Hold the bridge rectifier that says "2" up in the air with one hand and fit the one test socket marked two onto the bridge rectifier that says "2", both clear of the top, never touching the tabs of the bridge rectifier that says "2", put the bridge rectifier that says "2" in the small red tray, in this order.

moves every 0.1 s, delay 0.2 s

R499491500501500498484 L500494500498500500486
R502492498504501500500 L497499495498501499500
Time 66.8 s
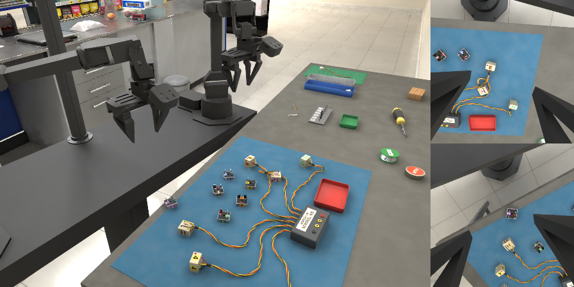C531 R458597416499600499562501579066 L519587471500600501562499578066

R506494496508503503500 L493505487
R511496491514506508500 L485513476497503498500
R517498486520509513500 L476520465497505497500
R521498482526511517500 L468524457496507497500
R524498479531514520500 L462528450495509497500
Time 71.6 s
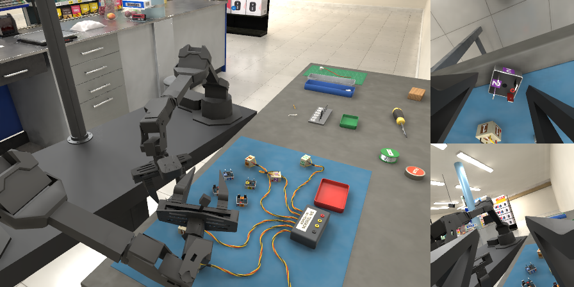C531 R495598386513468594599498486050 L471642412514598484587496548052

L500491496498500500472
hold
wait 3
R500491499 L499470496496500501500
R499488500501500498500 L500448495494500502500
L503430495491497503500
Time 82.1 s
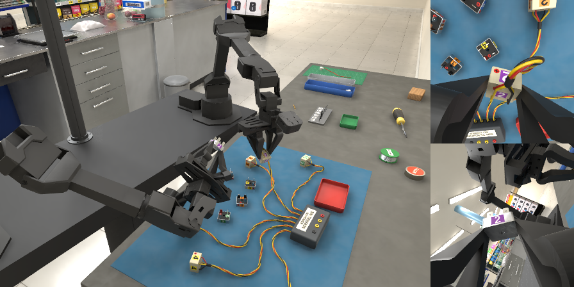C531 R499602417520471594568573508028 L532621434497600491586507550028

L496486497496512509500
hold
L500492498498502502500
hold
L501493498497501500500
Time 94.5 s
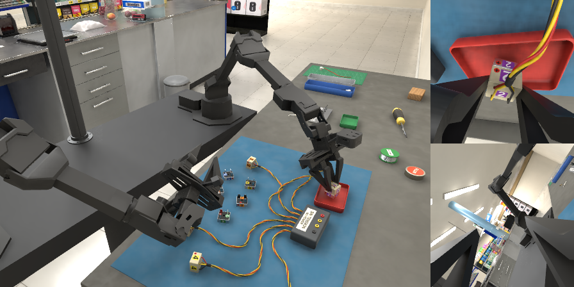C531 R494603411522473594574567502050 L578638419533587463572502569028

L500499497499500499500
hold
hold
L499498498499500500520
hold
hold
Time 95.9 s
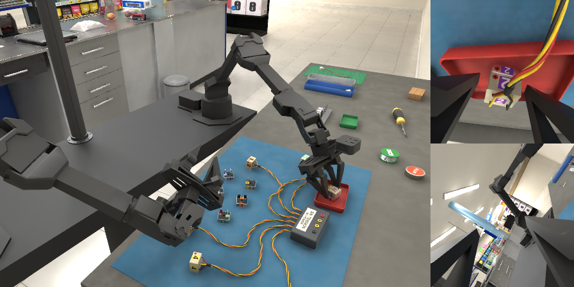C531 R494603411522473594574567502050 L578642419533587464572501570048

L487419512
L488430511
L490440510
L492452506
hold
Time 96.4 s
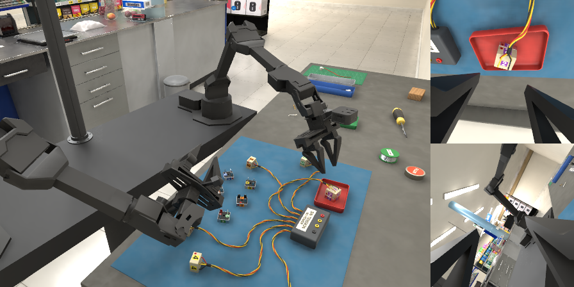C531 R494603411522473594574567502050 L574623423533587463572502570048

hold
L498471501
hold
hold
hold
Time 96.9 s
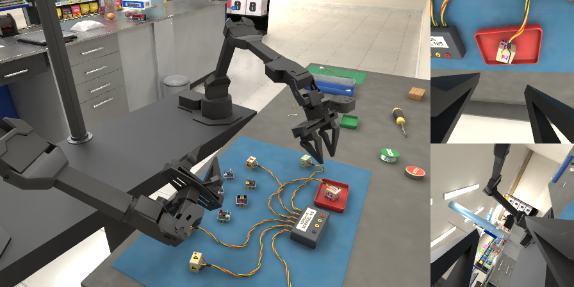C531 R494603411522473594574567502050 L573618425533587463572502569048

hold
hold
hold
hold
hold
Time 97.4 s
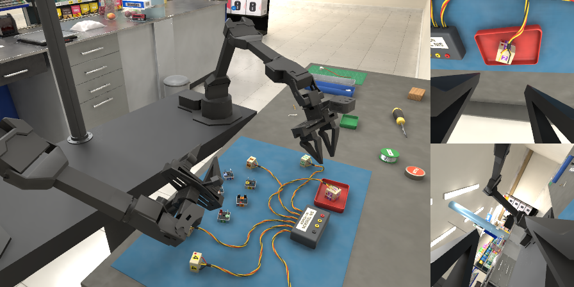C531 R494603411522473594574567502050 L573618425533587463572502569048

done
